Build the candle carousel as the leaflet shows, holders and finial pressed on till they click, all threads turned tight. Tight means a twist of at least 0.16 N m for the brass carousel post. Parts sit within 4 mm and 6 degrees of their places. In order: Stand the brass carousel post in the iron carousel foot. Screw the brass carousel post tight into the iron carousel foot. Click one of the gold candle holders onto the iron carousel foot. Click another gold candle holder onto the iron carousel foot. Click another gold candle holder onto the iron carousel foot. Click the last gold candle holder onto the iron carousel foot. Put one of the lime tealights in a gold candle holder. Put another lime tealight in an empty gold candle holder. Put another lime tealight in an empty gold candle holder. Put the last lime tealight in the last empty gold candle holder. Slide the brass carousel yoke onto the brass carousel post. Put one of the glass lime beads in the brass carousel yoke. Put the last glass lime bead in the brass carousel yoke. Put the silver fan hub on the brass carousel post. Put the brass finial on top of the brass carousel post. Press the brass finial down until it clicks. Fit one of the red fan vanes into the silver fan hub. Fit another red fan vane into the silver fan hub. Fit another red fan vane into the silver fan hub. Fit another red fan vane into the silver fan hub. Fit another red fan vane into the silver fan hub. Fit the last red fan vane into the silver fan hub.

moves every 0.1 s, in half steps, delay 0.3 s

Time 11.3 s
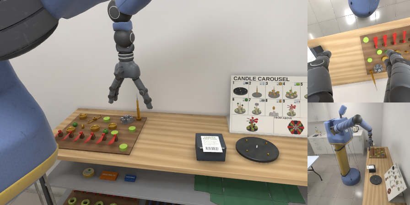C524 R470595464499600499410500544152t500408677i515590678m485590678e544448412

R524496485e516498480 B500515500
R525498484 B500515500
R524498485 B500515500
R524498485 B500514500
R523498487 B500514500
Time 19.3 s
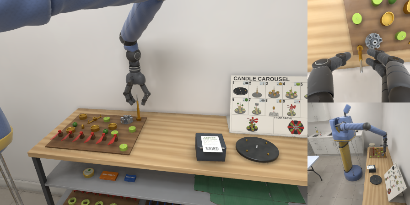C524 R470628534500600500407500537044t500466676i515532678m485532678e504483446

R496534497e487528514
R496524497500500500500e491518509
R497512499
hold
hold
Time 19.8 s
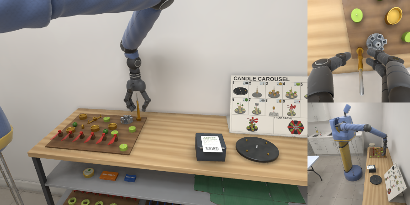C524 R470638534500600500407500537044t500466676i515532678m485532678e502489449

hold
Rt500507501m500495501
Rt500505502m500490497
Rt500505502m500490498
Rt500507500m500490497
Rt500509500m500491498
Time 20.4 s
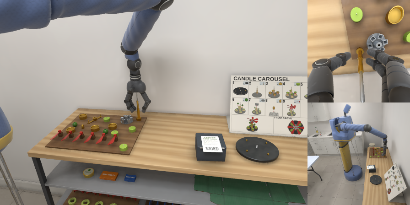C524 R470639534500600500407500537039t500469677i515532678m485530678e502490449

Rt500509499m500492498
Rt500509498m500491497
Rt500510498m500491496
Rt500509498m500491496
Rt500509498m500491496
